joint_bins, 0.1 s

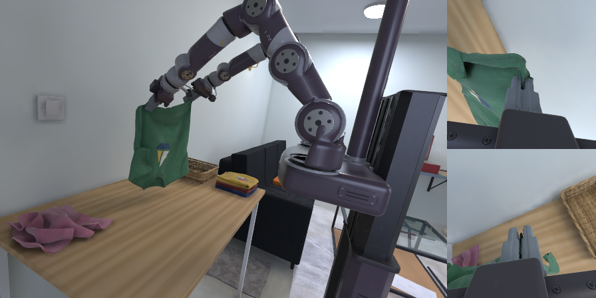R joints -7 34 -14 103 -40 8 60, 655 -132 465, 78 1 -63, -16 -96 -21, 7. L joints -6 37 -11 103 68 5 -6, 654 113 420, 74 -15 -65, 50 -52 69, 4. Torso joints 814. Base. Camera 70 758 463, 37 -91 -19, -91 -40 14

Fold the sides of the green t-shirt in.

128 133 128 118 148 132 108 14 127 132 134 117 145 127 98 10 128 128 128 128
